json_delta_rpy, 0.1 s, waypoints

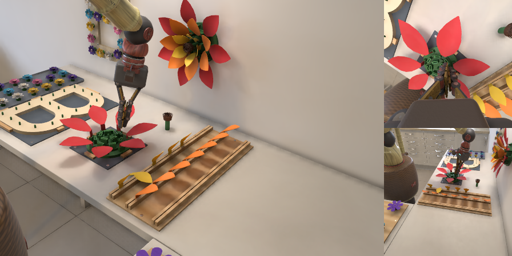R 575 114 76, -22 0 -98, 79 -59 -18, 0. Base. Camera 53 -737 647, 59 62 -51, 74 -66 6

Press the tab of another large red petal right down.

{"arm": {"position": {"x": 9.2, "y": 18.7, "z": 5.0}, "rotation": {"roll": -0.4, "pitch": -0.3, "yaw": 21.6}}, "base": {"forward": 0.4, "left": 0.5, "turn_left": 0.0}}
